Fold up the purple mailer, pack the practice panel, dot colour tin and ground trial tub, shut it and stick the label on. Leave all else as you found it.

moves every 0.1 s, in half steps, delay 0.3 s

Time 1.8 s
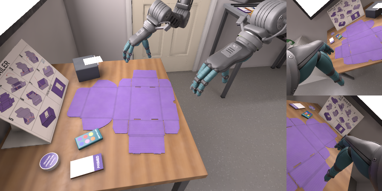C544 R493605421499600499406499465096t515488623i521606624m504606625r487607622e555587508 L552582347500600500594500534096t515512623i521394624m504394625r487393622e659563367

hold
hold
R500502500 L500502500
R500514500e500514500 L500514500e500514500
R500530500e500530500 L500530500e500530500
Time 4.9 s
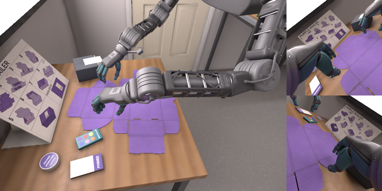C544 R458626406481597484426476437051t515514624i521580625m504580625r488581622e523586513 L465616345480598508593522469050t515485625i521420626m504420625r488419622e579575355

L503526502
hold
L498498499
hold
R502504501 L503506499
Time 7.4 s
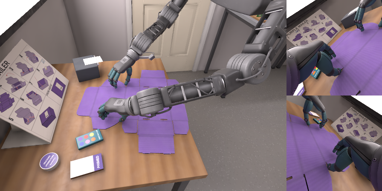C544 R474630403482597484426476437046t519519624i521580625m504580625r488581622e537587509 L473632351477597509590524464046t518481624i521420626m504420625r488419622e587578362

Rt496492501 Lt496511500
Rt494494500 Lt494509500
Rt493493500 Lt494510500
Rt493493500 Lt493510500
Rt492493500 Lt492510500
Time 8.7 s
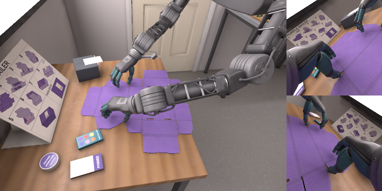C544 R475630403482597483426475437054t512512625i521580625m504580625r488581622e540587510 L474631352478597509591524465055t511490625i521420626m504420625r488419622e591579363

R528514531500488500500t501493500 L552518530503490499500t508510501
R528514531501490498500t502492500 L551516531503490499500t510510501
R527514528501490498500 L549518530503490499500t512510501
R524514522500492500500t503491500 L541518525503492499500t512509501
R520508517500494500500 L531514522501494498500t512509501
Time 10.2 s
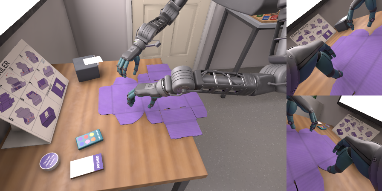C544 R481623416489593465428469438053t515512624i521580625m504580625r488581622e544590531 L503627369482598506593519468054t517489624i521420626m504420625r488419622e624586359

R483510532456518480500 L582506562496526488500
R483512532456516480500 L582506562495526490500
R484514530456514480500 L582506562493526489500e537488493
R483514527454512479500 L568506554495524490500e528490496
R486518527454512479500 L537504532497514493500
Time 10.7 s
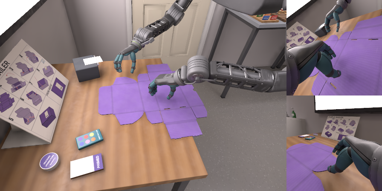C544 R476624424496573432412465467052t515513624i521580625m504580625r488581622e553593539 L526628386494600503584507446052t515487624i521420626m504420625r488419622e637582355

R486516522459510482500 L511500509
R491510511477504491500
hold
R500500500500500500500
hold
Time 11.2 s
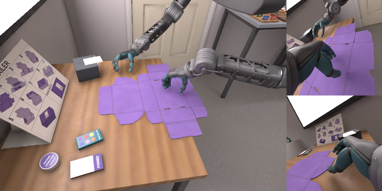C544 R472627430499542409404473489052t515513624i521580625m504580625r488581622e549590544 L538629395500600500576500435052t515487624i521420626m504420625r488419622e641580355

R504500498t500492500i500509500m500509500r500508500 L500504500
R507498488t500480500i500520500m500521500r500520500 L500512496
R509498485t501479500i500521500m500524500r500522500 L504522493
R506500490t500482498i500514499m500517500 L507524493500498500500
Rt500492498i500507498r500508499 L506522494500498504500
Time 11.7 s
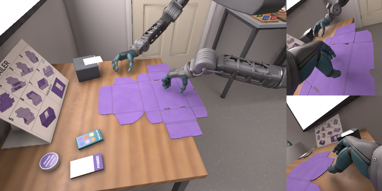C544 R473627430499541409404473489055t515512624i521582626m504582625r488582622e550590544 L538629395500600500576500435052t515487624i521420626m504420625r488419622e641580355

L506514499497500520500i500500499
L510514499493500531500
Rr500501500 L513516498492500535500t499498500
R502500501 L512518500492500535500t498498500
L510518499492500535500
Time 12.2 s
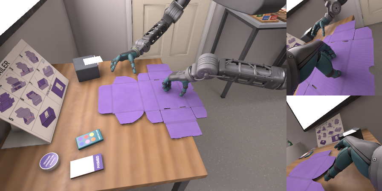C544 R474627428499541409404473489096t515488623i521605624m504606626r487606621e551591543 L539632393490600499576507435053t516488624i521420625m504420625r488419622e649579356

R501500491499498497500 L508518498493498531500m500501501
R501500463497488493500 L504518498496498518500
R502500440495482492500 Li500501501
R500500432494482494500 L497516498498502499500m500503501
R505504430493484493500
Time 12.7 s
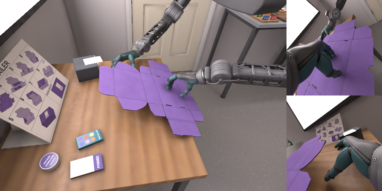C544 R474627427500541409404474489096t515488623i521605624m504606626r487607621e550591542 L541632394462592494572525435053t516487624i521419625m504418625r488419622e659575358

R507506431493484493500 L498516496t498499501
R506502440494486494500 L495516497500500496500
R503494469 L493516496502500485500m501503500
R504490493501498498500 L491516495503500476500
R503490502 L490518496503500472500
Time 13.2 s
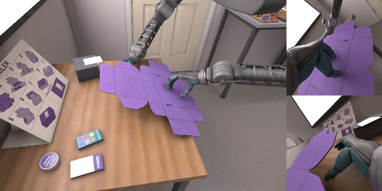C544 R477628409517535408406479474096t515488623i521605624m504606626r487607621e531582531 L541632394459591493571527435053t515487624i521419626m504419626r488419622e661575358

R502488501500498500500 L490520496504500470500m500503500
R503488499 L493520496504500470500e456520499
R502488501 L493522496503500472500e457520502
R503490502498500499500 L495524497503500469500t498498499i499498500
R503490499498498499500 L496524495500506469500
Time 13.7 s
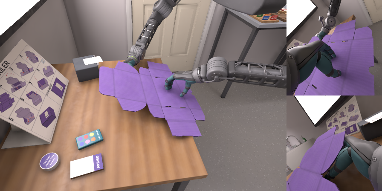C544 R478626405521533408406481471096t515488623i521605624m504606626r487607621e529580528 L540632394478597497575515436052t516488625i521421626m504420625r488419622e653577356

R503490499t502499500 L496524491495524478500t499498499i499496500m500500501
R504490500t504499500 L498522485491542485500t501500500
R507492500t505500500 L499522483488548488500t501501500i499495501m500497502
R506492499501498498500t506500500 L497520486487548490500i500496501m500496503
R506492499 L494520487487550490500t501501500m500495503
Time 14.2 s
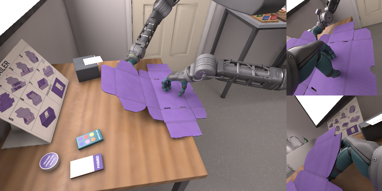C544 R479623405522532408407480470096t512487623i521605624m504606626r487607621e529580530 L538632393498600500568501427048t513485624i521422625m504424624r488419622e638579352

R507492500t506499500 L494522487486550492500m500494503
R506492501499500497500t506499500 L495522490485550493500i501500501m499492503
R506494501t506500500 L496522491487544494500i501502501m499491503
L501522494490524494500i502505501m498490502
R504498500t506501500 Li502507500
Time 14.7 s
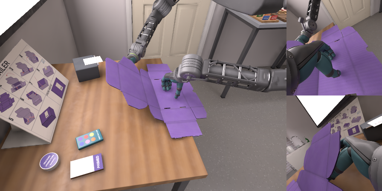C544 R481621405524532408407480469096t514488623i521605624m504606626r487607621e529579532 L535632390500600493528494404052t515486624i520415625m505424625r488419622e623578349

Rt506502500 Li502509500m498489502
Rt508502501 L508524498i502510500
Li502511500m499488502
Rt507501500 Li502512500
Rt507501500 Li502513500m499487502
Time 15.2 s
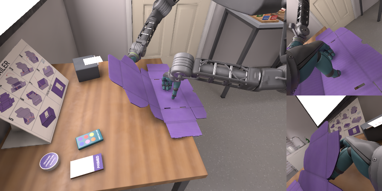C544 R481620405524531408407480469096t515490623i521605624m504606626r487607621e529579532 L534631389500600491513491401053t515487624i520413625m504423625r488419622e620578350

Li501513500m499487503
Li501514500m499487503
Lm499487503
Rt504499499 Li500512500m499487503
Rt503499499
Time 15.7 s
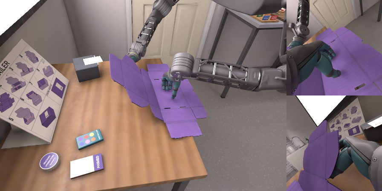C544 R481620405524531408407480469096t518492623i521605624m504606626r487607621e529579532 L534631389500600491513491401053t515487624i522417625m504421625r488419622e620578350

Rt502499499 Lm500486502
Rt501499500 Li499508499
Rt502500500
Rt500499500 Li498508499m501487502
Rt503499500 Li499504500
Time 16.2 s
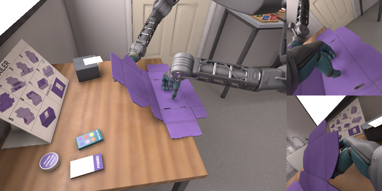C544 R481620405524531408407480469096t517492623i521605624m504606626r487607621e529579532 L534631389500600491513491401051t515487624i522421626m503420625r488419622e620578350

Rt501499500 L509520501495502497500i499498500m501490503
Rt504500500 Li500493500
Rt502500500 Li500492500m500492503
Rt505499500 Li500491500
Rt504499500 Li500492500m500493503
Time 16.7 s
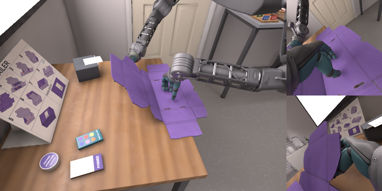C544 R481620405524531408407480469096t514492623i521605624m504606626r487607621e529579532 L534632389500600490513490401049t515487624i521429625m504417625r488419622e620578350

Lm500494504
Rt505499500 Li500494501
Rt502499500 Lm501494504
Rt504499500 Lm501494503
L509522501
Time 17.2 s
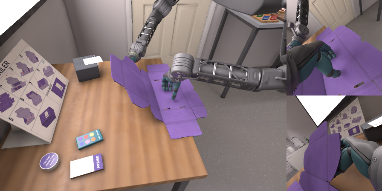C544 R481620405524531408407480469096t514492623i521605624m504606626r487607621e529579532 L534632389500600490512490401053t515487624i521420625m504417625r488419622e620578349

Lm500495503
Rt503499499 Li500499500
Rt504499499
Lm500495502
Rt502499500 Li500499500m500496502
Rt503498500
Rt499499500 Li501500500
Rt504498499
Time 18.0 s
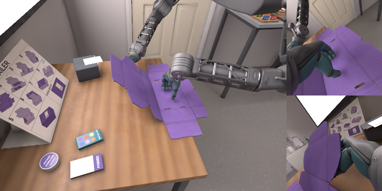C544 R481620405524531408407480469096t515493623i521605624m504606626r487607621e529579532 L533632389500600491512491401053t515487624i521418626m504418626r488419622e619578350

Rt503498499 Lm500496502
Rt504498499
Li500501500
Rt499498500 Lm500497502
R510496499t500498500
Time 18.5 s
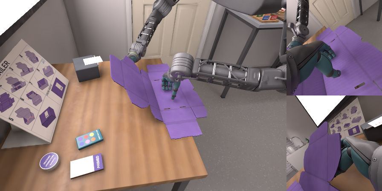C544 R481620405524531408407481469096t515494623i521605624m504606626r487607621e529579532 L533632389500600491512491401053t515487624i521419625m504419626r488419622e619578350

R526484495497496498500t500498499
R543478491495496497500t506497499
R553480486498496496500
R559488485500498493500 Lm499496501
R559496485501500494500
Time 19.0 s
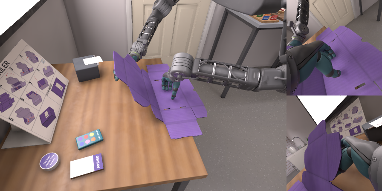C544 R485617404526529408407480468096t511495623i521605624m504606626r487607621e531581533 L533632389500600491512491401052t515487624i521420625m504420626r488419622e619578350

R561504486502502492500t504495499
R559512487502502492500
R555518491504502493500t500495499 Li501501501
R543520496505502496500t497494498
R538520500503502495500t501490497
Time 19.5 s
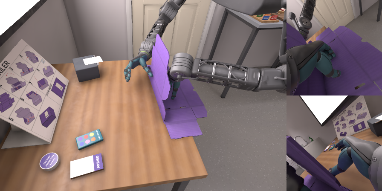C544 R497616401527529408406486468096t517495624i521605624m504606626r487607621e540587534 L533632389500600491512491401053t515487624i521419625m504419625r488419622e619578350

R536522503503502495500t499487496
R534522502t497485496
R526516500503500499500t499483496
R520512498t498482495 Li500501501
Rt497481495
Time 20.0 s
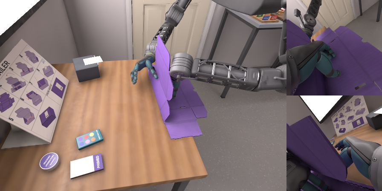C544 R505620401527530408405490469088t519502625i521605624m504606626r487607621e552594533 L533632389501600491512491401052t515487624i521420625m504419625r488419622e619578350

Rt496481495
Rt494482495 Lm499497501
Rt499482495
Rt499482495
Rt499482495 Li499501500
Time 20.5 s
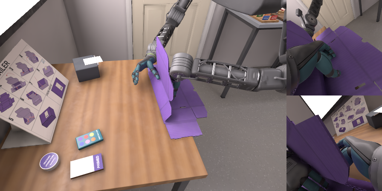C544 R505620401526531409405490469092t518499624i521605624m504606626r487607621e553594533 L533632389501600491512491401052t515487624i521420626m504419626r488419622e619578350

Rt498481494
Rt495481493 Lm500498501
Rt499480493
Rt498480493
R515510502t497479492
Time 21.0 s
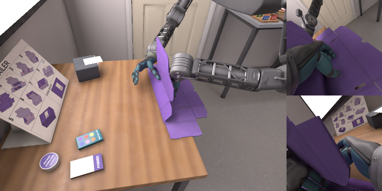C544 R505620400526531408405490470093t518497624i521605624m504606626r487607621e554594533 L534632389501600491512491401052t515487624i521420625m503419625r488419622e619578350

Rt494478492
Rt498477491
Rt498476491 Lm501498501
Rt497476490 Lr500501500
Rt499475490e510504499
R518510502t498475489e517506496
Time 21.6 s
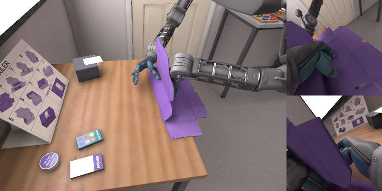C544 R505620400526530408405490470096t518495624i521605624m504606626r487607621e554594533 L534632389500600491512491401052t515487624i521420625m504419625r488419622e620578350

Rt498475488e522508495
Rt500474488e526510492 Li499500500r499500500
Rt500475487e532512489
R521510504501496498500t499475487e543514484
R518508504t495487495i500496502m500497500r500496500e549514478
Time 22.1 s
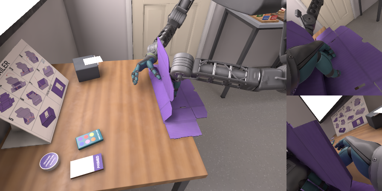C544 R505620400525530408405490470096t519491624i521605624m504606626r487607621e556595532 L534632389500600491512491401052t515487624i521420625m504419625r488420622e620578350

R494498510499496502500t495509501i500483502m500489500r500488500e508502495 Lm501499501r498500500
R460484520499494506500t496512500i500484501r500488500e463490510 Li499500501
R433480536498496511500t496512500m500489500r500488500e457488516
R430482546498498511500i500492499m500489500r500488500 Lr501500500
R438492558501504510500i500495500m500488500r500488500 Li498500501
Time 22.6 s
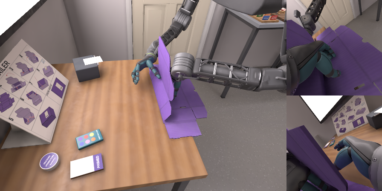C544 R501618402527530409406488468083t517496625i521591626m504597626r487597622e561597529 L534632389500600491512491401053t515487624i521419625m504419625r487419622e620578350

R445500570504514509500t500501498i500494500m500489500r500495500
R459506583507522511500t500508499i500495500m500495499r500495500
R469502592509528512500t500502500i500498500m500499500
R483496588507530511500t500512500i500492500m500497500 Lm500501500
R494492583506530513500t500501500i500499500m500499500 Li498500500
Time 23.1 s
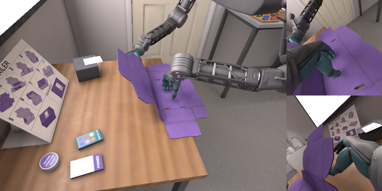C544 R485616416519534408406480474063t515505624i521583625m504582626r487584622e557595534 L534632389501600491512491401053t515487624i522420626m504419626r487419622e619578350

R524490569505524510500t501512499i500494499m500496499 L506520494493500496500
R569486552501514506500t500500499i500503500m500500499 L503520495495500490500
R602482537501508503500t500499500m500501500 L500518496496498483500
R615482531m500501501 L500516496498498480500m500500501
R617490520499504497500 L500514493498500480500
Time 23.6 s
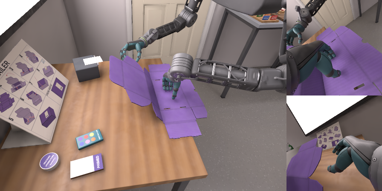C544 R487614439492540409405471496046t516517624i521577625m504579625r488581622e583597544 L534632389504600492511491401052t515487624i521420625m504419625r488419622e618578350

R617506508500506493500 L500514496496500479500
R616522494498510487500 L502512497494500482500i501500500m499500502
R616532482499512483500
R615534477500512481500 L506514494m499499502
R615534474498512480500 Lr500499501
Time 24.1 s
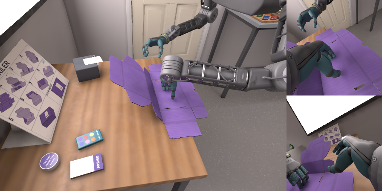C544 R519614444487541410403475502052t515513624i521580625m504580626r488581622e617589544 L533632389519598494510492401052t515487624i520420626m505420624r488420621e610578352

R615532474498512480500 Lm499499502
R616528472500512481500
R615524470497514482500e550446491 Lm498499502
R614522467497514482500e527466510
R606528462499514483500e503492518 Lr500499500
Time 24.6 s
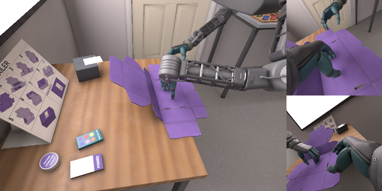C544 R546622438484542411401491513052t515513624i521580625m504580626r488581622e638576537 L533631389520598493509491401052t515487624i521420626m505420625r488419622e609578352

R594540450498512485500e479522508
R569556437498508487500e452554494
R536574426e424582474 Lm499499502
R494576430e414584461
R445554445e415570462
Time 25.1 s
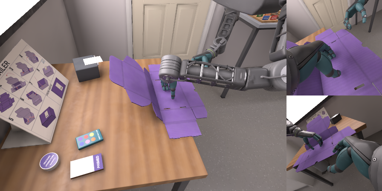C544 R576633425479544412404508527052t515513624i521580625m504580626r488581622e640574536 L533631389520598493509491401052t515487624i521420626m504420625r488419622e609578352

R432528465e431548474 L505516496
R460512485e464520490
Lr499499500
Lm498499503
R500498500
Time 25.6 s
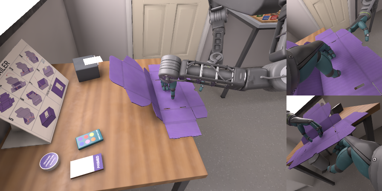C544 R567645412479544413404508527052t515513624i521580625m504580626r488581622e623590529 L533631389520598493509491401052t515487624i521420626m504419625r488419622e609578352

R502490501 Lm499499503
R506476501503496502500 Lr501500500
R510464504505494503500 Lr501501500
R511458502505492503500
R504452500506490501500e522486514 Lm499498502
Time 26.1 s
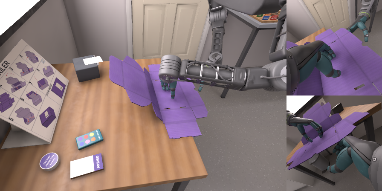C544 R567644412480544413404508526052t515513624i521580625m504580626r488581622e622590529 L533631389520598494509492401052t515487624i521420626m504420625r487418622e609578352

R491442499508488502500e504496521
R478438498510484504500e480508525 Lm499497502
R468438495509482505500i501501500e453522527
R459446491509482505500e433532522
R448458489511482505500t500501500
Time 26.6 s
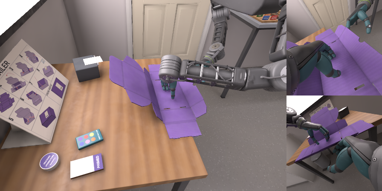C544 R567631413487549414402506518052t515513624i520579625m504580626r488581622e627587533 L533631389520598494509492401052t515487624i521420626m504420625r488419622e609578352

R441468485513482506500m501502500
R438480483513482506500m501503500
R443494486512484503500e399530496 Lm499497502
R457502490508488502500m501504499e413522500
R474506493505492503500r500504500e443512500
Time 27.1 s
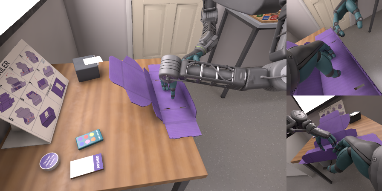C544 R556620410499557418400501502051t515513624i521580625m504578626r488581622e611594536 L533631389520598493510491401052t515487624i521420626m504420625r488419622e609578352

Rm499500500e474504500 Lm499497503
R505492508500502500500m499499500r500506500
R525466520497506498500
R534456540494504499500m500499500r500505500
R527468563492496502500
